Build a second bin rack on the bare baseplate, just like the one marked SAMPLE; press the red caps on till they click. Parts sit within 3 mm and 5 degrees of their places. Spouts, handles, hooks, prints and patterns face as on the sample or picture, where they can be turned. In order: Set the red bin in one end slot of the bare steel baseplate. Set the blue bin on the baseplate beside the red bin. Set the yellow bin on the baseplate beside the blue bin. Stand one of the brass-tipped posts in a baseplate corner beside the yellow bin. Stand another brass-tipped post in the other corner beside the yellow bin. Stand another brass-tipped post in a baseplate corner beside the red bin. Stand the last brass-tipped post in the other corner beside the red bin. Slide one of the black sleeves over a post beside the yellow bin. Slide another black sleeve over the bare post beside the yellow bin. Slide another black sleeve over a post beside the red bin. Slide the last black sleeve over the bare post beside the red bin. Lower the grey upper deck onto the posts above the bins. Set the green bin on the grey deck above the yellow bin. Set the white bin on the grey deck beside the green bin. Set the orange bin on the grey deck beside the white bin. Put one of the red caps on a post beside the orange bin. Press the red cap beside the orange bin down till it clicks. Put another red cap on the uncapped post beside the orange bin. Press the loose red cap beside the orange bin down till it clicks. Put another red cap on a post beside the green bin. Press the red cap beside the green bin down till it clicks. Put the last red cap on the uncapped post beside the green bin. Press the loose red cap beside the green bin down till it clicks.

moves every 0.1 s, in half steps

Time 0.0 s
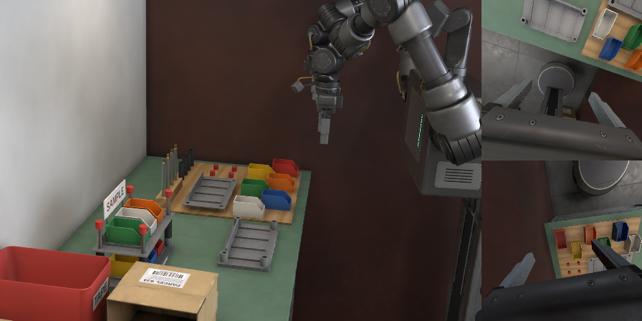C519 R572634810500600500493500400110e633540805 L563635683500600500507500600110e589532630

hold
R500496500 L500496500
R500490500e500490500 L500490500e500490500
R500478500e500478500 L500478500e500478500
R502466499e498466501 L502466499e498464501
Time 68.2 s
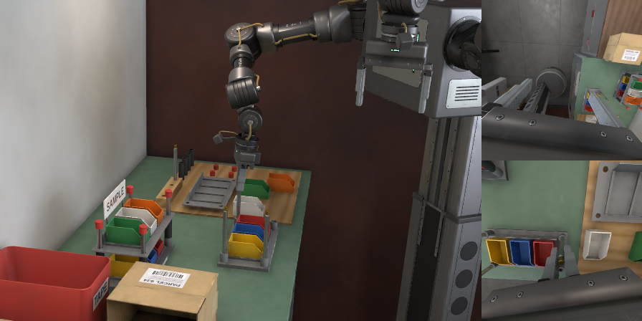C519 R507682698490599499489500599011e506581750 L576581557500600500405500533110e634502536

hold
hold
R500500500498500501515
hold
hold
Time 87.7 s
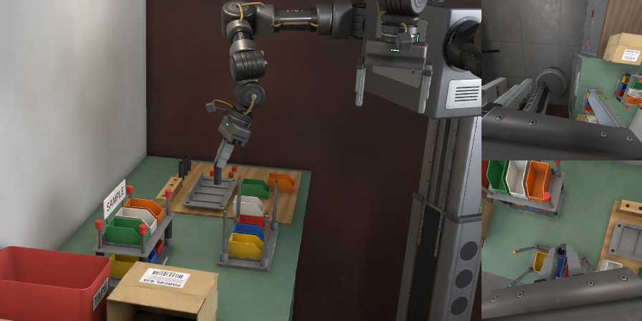C519 R492655671465593489469500595019e501562731 L576581557500600500405500533110e634502536

R525484382498480501500
R525486382498480501500
R524492391500480500500
R519500411500484500500
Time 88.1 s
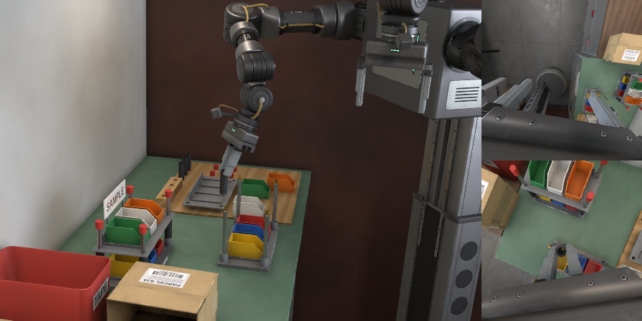C519 R496653647466593484456500590019e504562711 L576581557500600500405500533110e634502536

R513508442499490498500
R505508472497496499500
R502504492
hold
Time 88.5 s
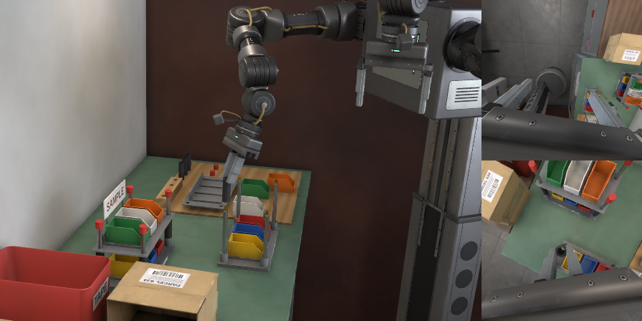C519 R498654639467593482452500588019e506564705 L576581556500600500405500533110e634502536

hold
hold
R500514500
R501528502501500502500
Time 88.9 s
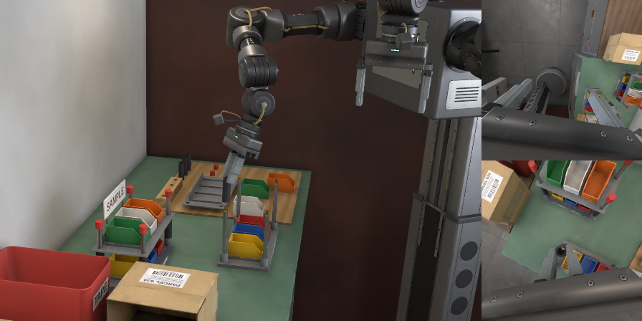C519 R498655639467593482452500588019e506564705 L576581556500600500405500533110e634502536

R501540502
R498544501e504524495
R499560503
R500574500
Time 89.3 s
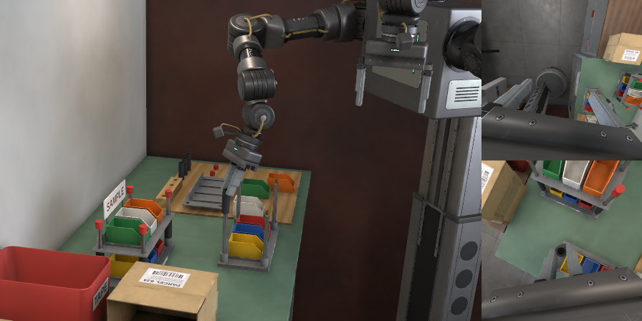C519 R497664639467593482452500588019e507570704 L576581557500600500405500533110e634502536

R503592501
R500594500
R500592500
R500582500
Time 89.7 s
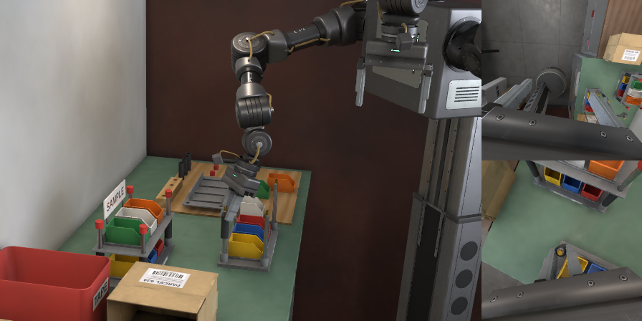C519 R498682639467593483452499588019e510583702 L576581556500600500405500533110e634502536

R501560502
R501538502
hold
R500506500
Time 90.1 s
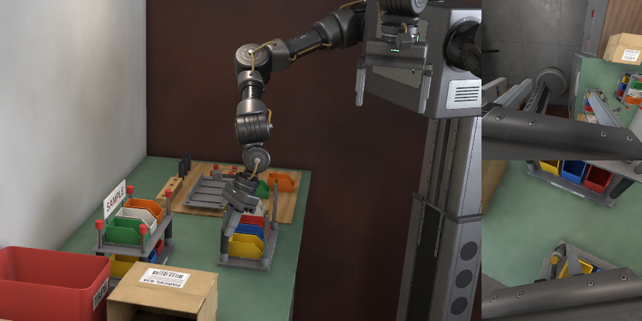C519 R498691640467593482452500588019e512590702 L576581557500600500405500533110e634502536

hold
hold
hold
R500500500500500500513
hold
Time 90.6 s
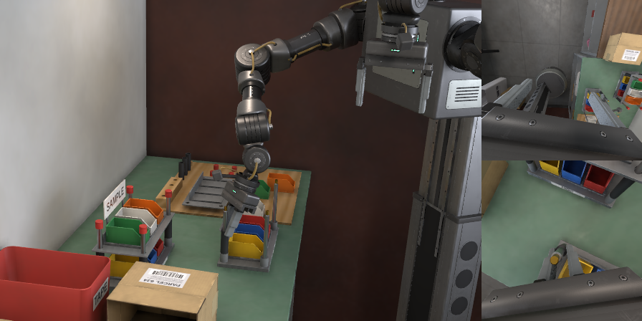C519 R498691640467593482452500588027e512590702 L576581557500600500405500533110e634502536

hold
hold
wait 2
R500480500
R500456500
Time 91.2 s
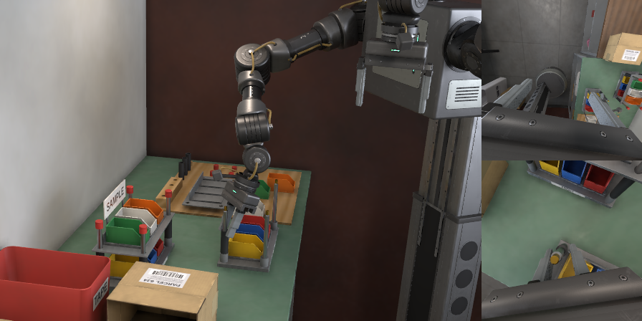C519 R498691639467593482452500588032e512589702 L576581557500600500405500533110e634502536

R498428501e480446506
R500414500e479434508
R500402500
R499404506500502500506
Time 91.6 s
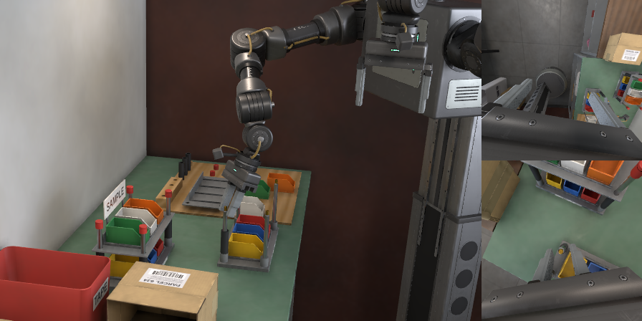C519 R498674639466592482452500588032e508578704 L576581557500600500405500533110e634502536

R491424540502506499500
R480452577501512497500
R472484607501518497500
R471504615501520497500e479490593
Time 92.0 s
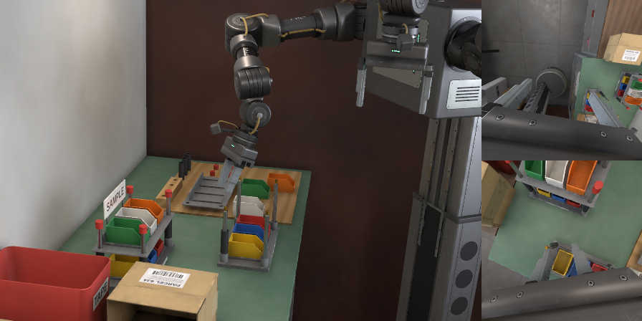C519 R495663652466593484459500591038e504570716 L576581556500600500405500533110e634502536

R474518620502520499500
R473520619502520499500
R475522615502520499500
R474520613501520497500
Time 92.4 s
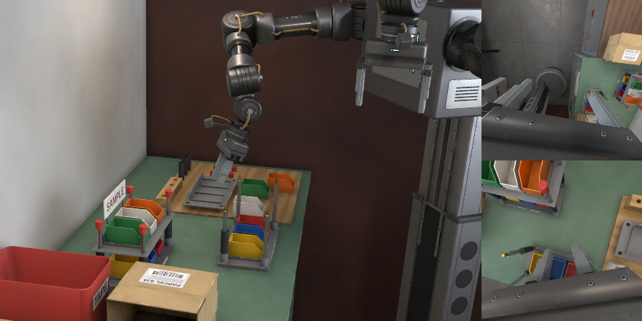C519 R490667676465593490472500596038e502570735 L576581557500600500405500533110e634502536

R472520617501520497500
R472520617501520497500e511500597
R473520619501520497500e516498593
R475518615501520497500
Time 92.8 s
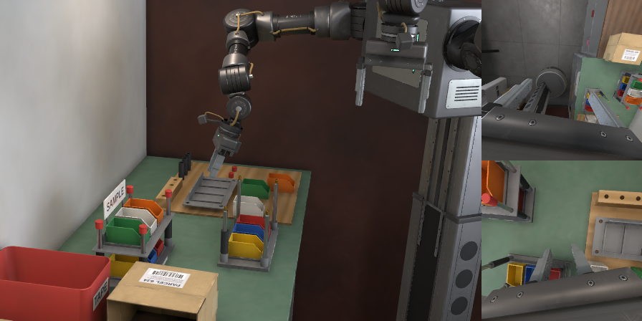C519 R485671699466594495485500599038e504571754 L576581557500600500405500533110e634502536

R473520616502520499500
R473520616502518499500
R473520619501520497500
R472518617499520498500e534496576
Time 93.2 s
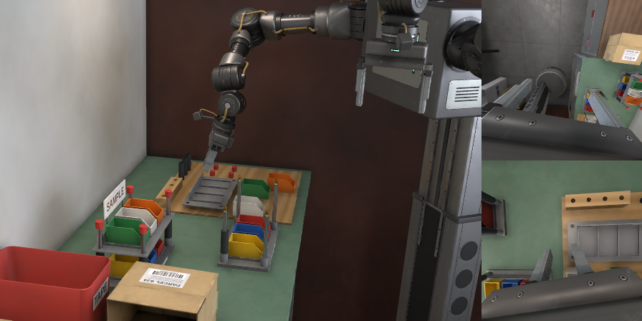C519 R480675722467594500499500600038e511572772 L576581556500600500405500533110e634502536

R473520616499520498500
R474520613502520499500
R476520616501520497500
R474518613499518498500
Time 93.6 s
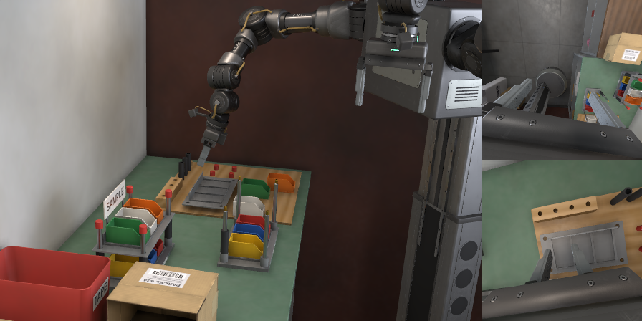C519 R475679746469595504513500599038e518572785 L576581557500600500405500533110e634502536

R472518617499520498500
R473520616499520498500e527502535
R473520616501520497500e520500525
R475520615502520499500e515504519
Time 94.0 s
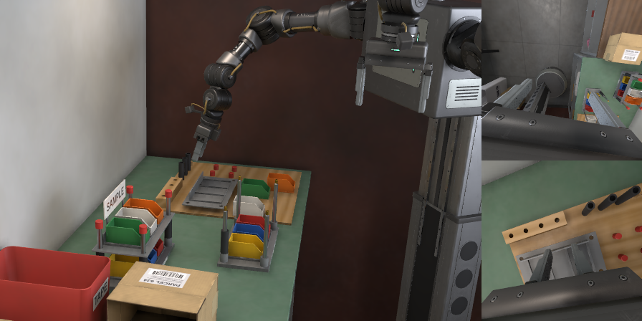C519 R470683769471595508526500597038e524572793 L576580557500600500405500533110e634502536

R474518613500520500500
R475518615500520500500
R475518615499520498500
R475518615501520497500
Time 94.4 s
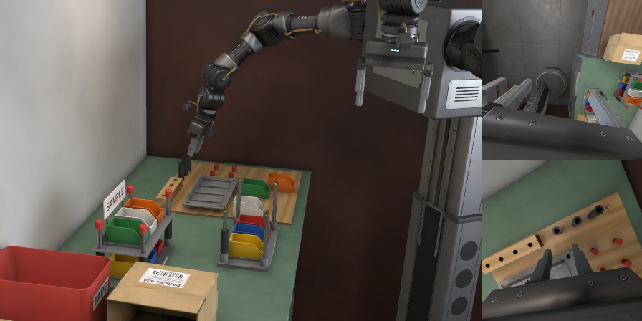C519 R466687792473596511539500592038e526575795 L576581557500600500405500533110e634502536

R474518613499518498500
R474518606500518500500
R481514589500516500500
R486510561500512500500
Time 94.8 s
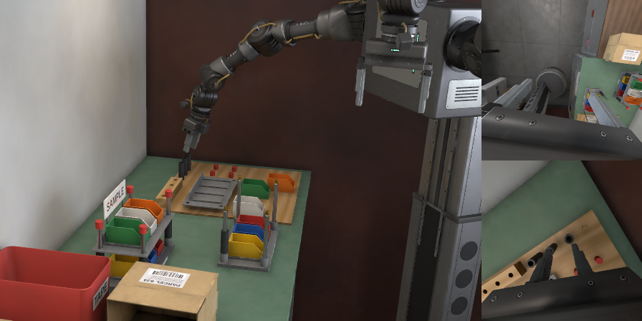C519 R461690814476596514550500586038e525583791 L576581557500600500405500533110e634502536

R493504532
R496502512
hold
hold
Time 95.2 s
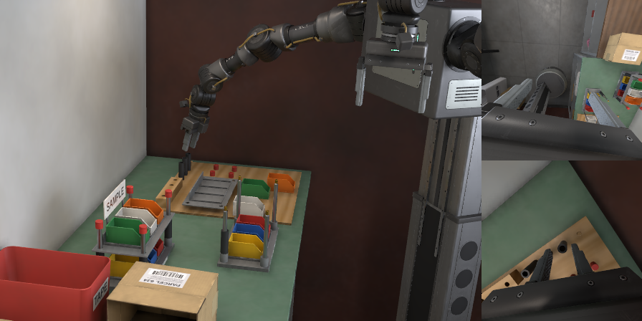C519 R460691818476596514553500585038e524586788 L576581557500600500405500533110e634502536

hold
R500514500
R502530499502500499500
R502538499
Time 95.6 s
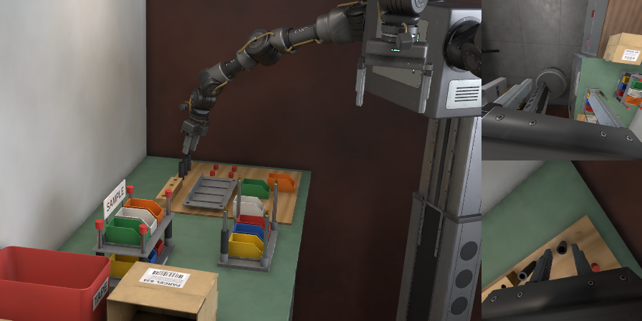C519 R460695818477596515553500585038e524589786 L576581557500600500405500533110e634502536

R500534500
R500520500
hold
hold
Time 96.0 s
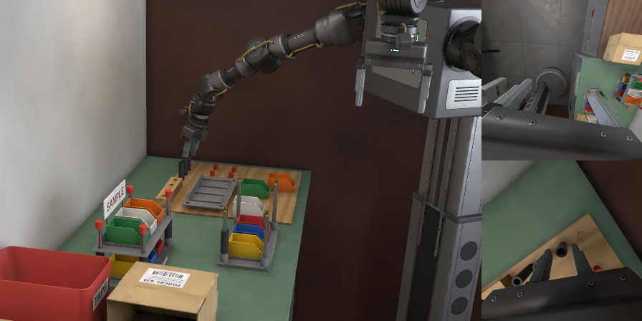C519 R460698818477596515553499585038e524596782 L576581557500600500405500533110e634502536

R500500500500500500462
R500500500
hold
hold
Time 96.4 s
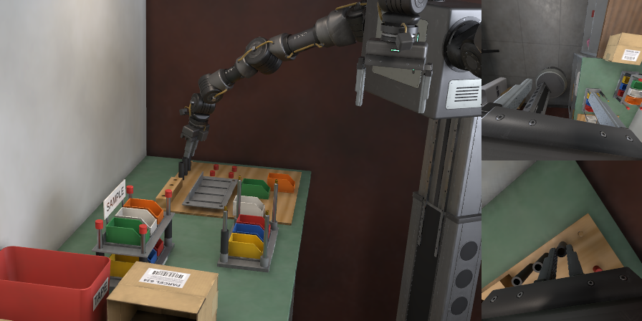C519 R460698818477596515553499585019e524596782 L576581557500600500405500533110e634502536

hold
hold
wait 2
R500480500
R500456500
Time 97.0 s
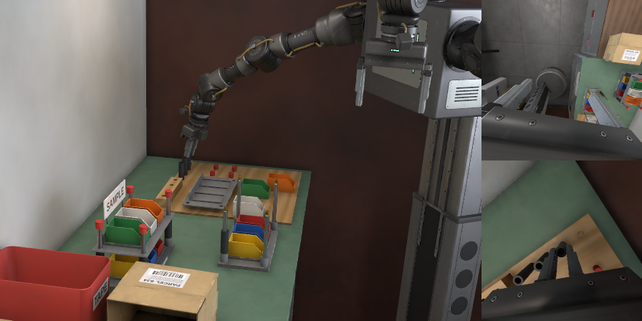C519 R460696818477596515553499585019e523594783 L576581557500600500405500533110e634502536

R500426500
R503412491498498501500
R509408464500494500500e519400560
R515422431500488500500e519416548
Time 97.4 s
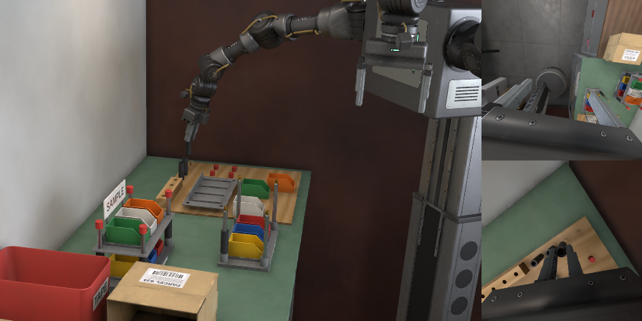C519 R461680813476596514550500586019e526576795 L576580557500600500405500533110e634502536

R519444401500482500500
R523464389499480498500
R524478381499478498500
R524484381499478498500
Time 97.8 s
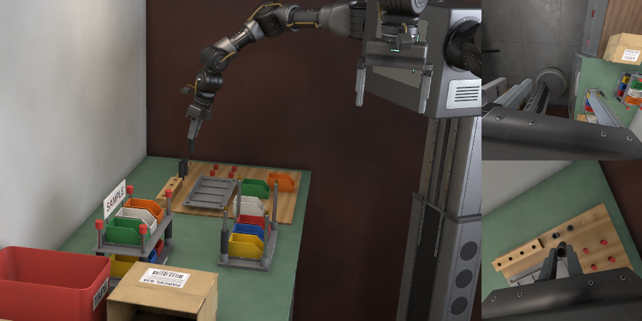C519 R465672791474596511538500593019e529567800 L576581557500600500405500533110e634502536

R527486384500478500500
R528484383500478500500e483490483
R529484380499478498500e477490474
R530486382499478498500e471488469
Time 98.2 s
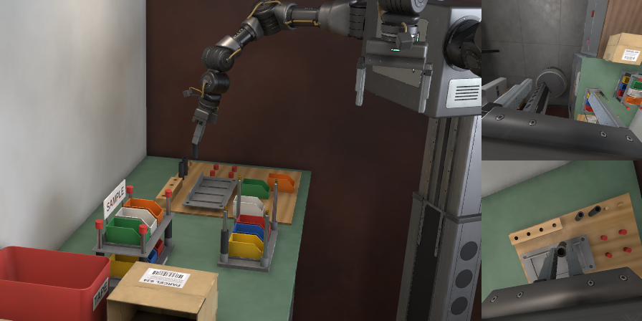C519 R470669768473596507523500597019e526565797 L576580557500600500405500533110e634502536

R533486382499478498500e472496466
R535486386500478500500e470500460
R535482386500478500500e465492454
R538486386500478500500
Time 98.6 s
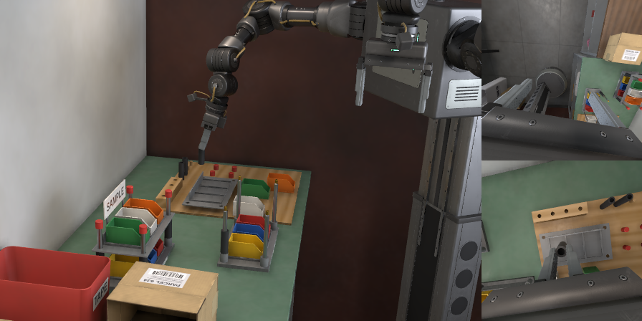C519 R477666745472596503508499600019e520564789 L576581557500600500405500533110e634502536

R538484386500478500500
R539484385499478498500
R542486385499478498500
R542486388500478500500
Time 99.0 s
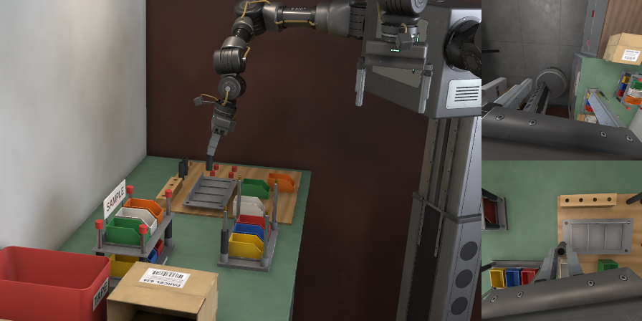C519 R484663721472596498493500600019e512564776 L576581557500600500405500533110e634502536

R544486389500478500500e463492409
R544484389500478500500
R547482389500478500500
R550484390502478499500
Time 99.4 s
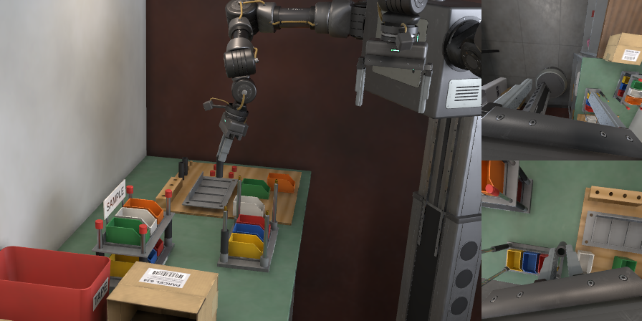C519 R493660699473596494477499597019e505563758 L576581557500600500405500533110e634502536

R550484390501478497500
R550484390499478498500
R552484393500478500500e494492390
R555484394500478500500e501486385
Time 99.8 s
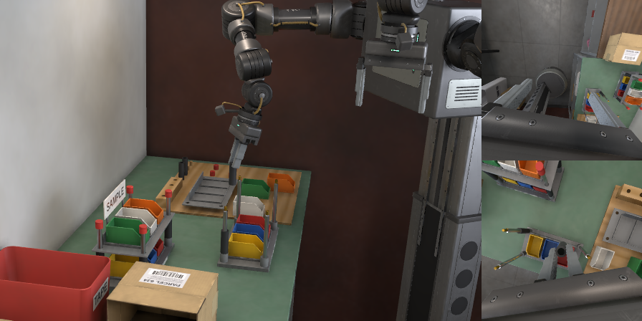C519 R503657677474596491463499593019e501562737 L576581557500600500405500533110e634502536

R557484392500478500500
R557484392500478500500
R558486394500478500500
R559486396500478500500
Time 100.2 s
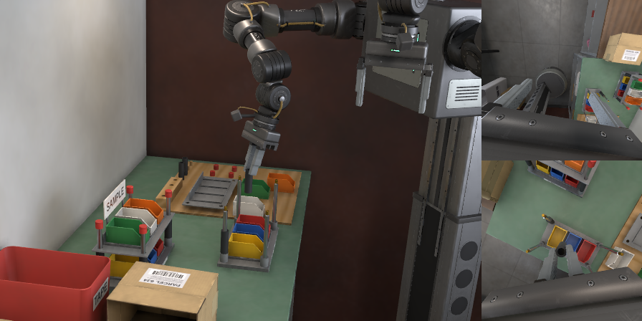C519 R514654655476596487449499586019e503560714 L576581556500600500405500533110e634502536

R560488397497478499500
R558492404498480501500
R546500422500484500500
R531508447500488500500e522502448
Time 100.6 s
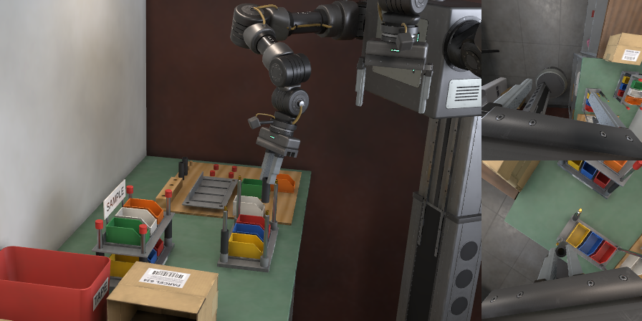C519 R524653637478596484439499579019e509561696 L576581556500600500405500533110e634502536

R513508474
R504504492
hold
hold
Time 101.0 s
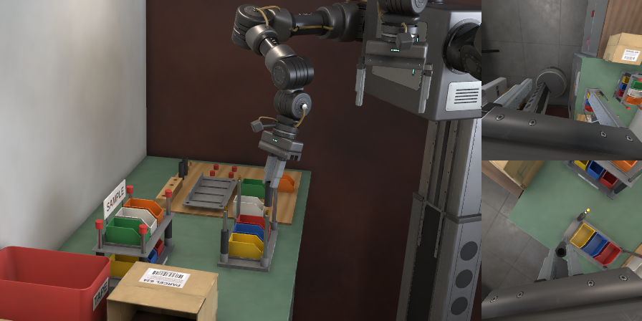C519 R525654635478596483437499578019e510561692 L576581557500600500405500533110e635503536

hold
R500512500
R501526502
R501540502
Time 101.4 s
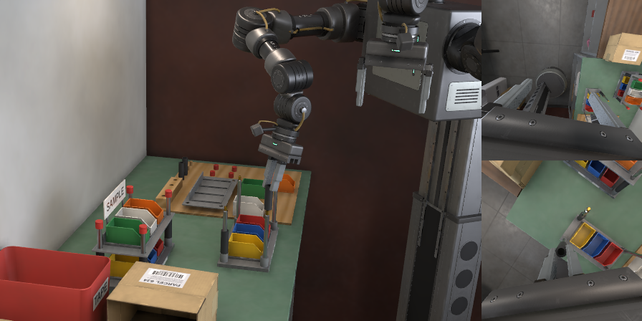C519 R525657635478596483437499578019e510563693 L576581556500600500405500533110e635503536

R499546503
R499562503
R500576500
R502588499
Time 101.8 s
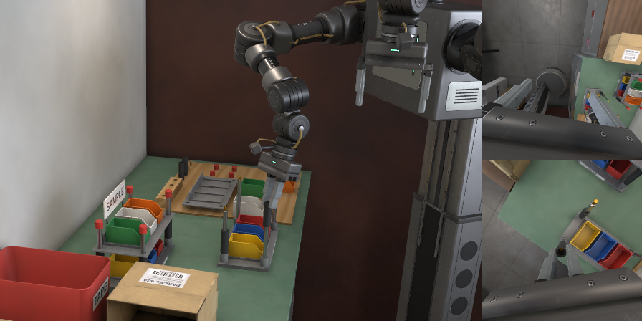C519 R525671635478596484437499578019e512573692 L576581557500600500405500533110e635503536

R500594500
R500590500
R499582503
R499560503e513538498
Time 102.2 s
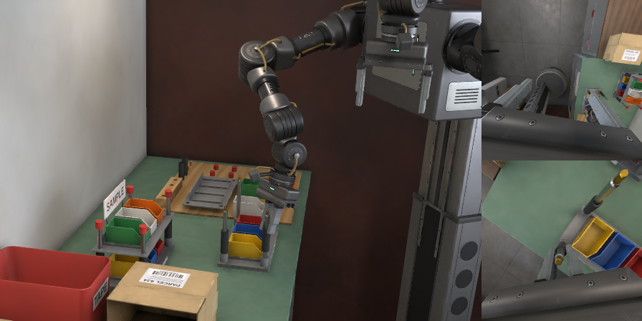C519 R525688635478596484437499578019e515586692 L576581556500600500405500533110e635503536

R500538500
R500516500
hold
hold
hold
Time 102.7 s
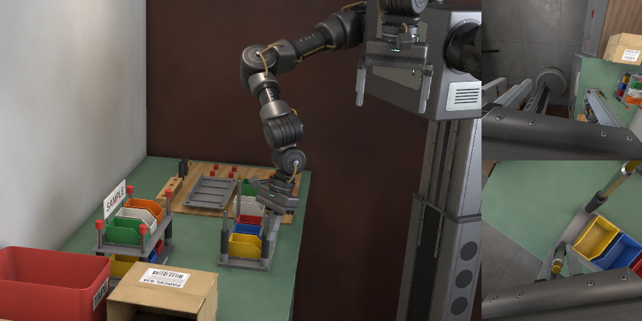C519 R525691635478596483437499578019e516589692 L576581557500600500405500533110e635503536

R501502502500500500514
hold
hold
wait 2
R500498500
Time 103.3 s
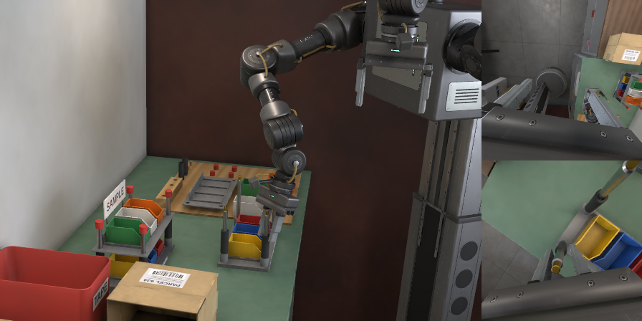C519 R525692635478596483437499578033e516589692 L576581556500600500405500533110e635503536

hold
hold
hold
R500480500
R500456500
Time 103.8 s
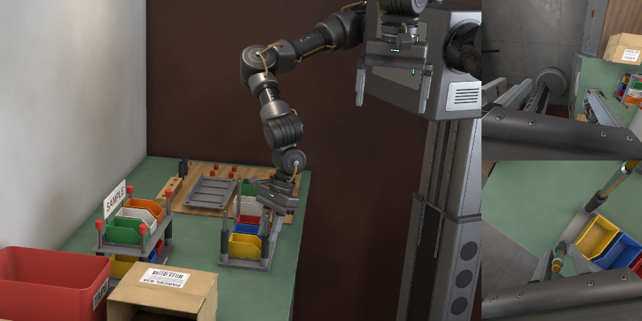C519 R525691635478596483437499578033e516588692 L576581557500600500405500533110e635503536

R499428498
R500412500
R498400501
R496402508500502500505
